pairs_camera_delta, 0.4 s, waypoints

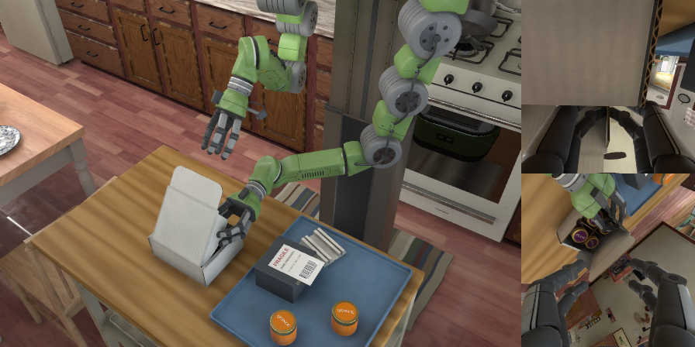R -112 -60 1162, -38 92 6, 29 18 -94, 64, tips 19 -40 146, 18 40 147, -18 40 147, -18 -40 147. L -103 157 1181, -52 64 -56, 85 35 -40, 0, tips 19 6 146, 18 -7 146, -18 -7 146, -18 6 146. Base. Camera 1004, -4 -75 -67

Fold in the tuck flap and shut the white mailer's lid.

R: position x=-7 y=+18 z=-68 rotation rx=+6.9 ry=+27.1 rz=-3.7 grip=+1 thumb thumb_x=+0 thumb_y=+0 thumb_z=+0 index index_x=+0 index_y=+0 index_z=+0 middle middle_x=+0 middle_y=+0 middle_z=+0 ring ring_x=+0 ring_y=+0 ring_z=+0 | L: position x=+0 y=+0 z=+0 thumb thumb_x=+0 thumb_y=-15 thumb_z=-8 index index_x=+0 index_y=+19 index_z=-10 middle middle_x=+0 middle_y=+21 middle_z=-11 ring ring_x=+0 ring_y=-20 ring_z=-11 | base forward=+0 left=+0 turn_left=+0.0
